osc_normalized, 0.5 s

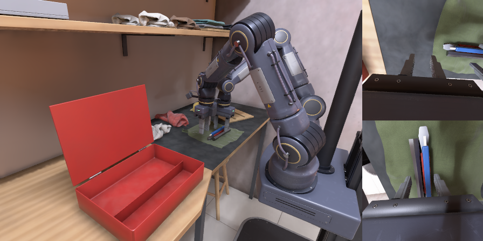R 415 -75 42, 0 0 -100, 99 -12 0, 50. L 430 84 87, 0 0 -100, -9 -100 0, 34. Base. Camera 57 845 471, 51 -77 -38, -83 -56 2

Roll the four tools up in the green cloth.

[-0.089, -0.106, 0.040, 0.001, -0.089, -0.431, 0.15, -0.060, -0.034, -0.032, -0.014, -0.073, -0.001, 0.38, 0.000, 0.000, 0.000]
